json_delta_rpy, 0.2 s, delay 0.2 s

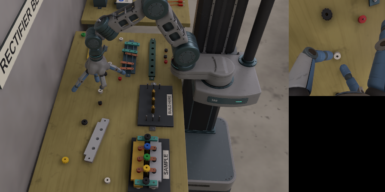R 107 -546 58, 0 0 -100, 86 51 0, 31, tips 0 -26 157, 123 0 139, 0 24 156, -123 0 139. Base. Camera 1127 -303 1122, -67 -2 -75, -5 100 1

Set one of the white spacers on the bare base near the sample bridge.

{"arm": {"position": {"x": 0.4, "y": -0.1, "z": -3.6}, "grip": 0.23}}
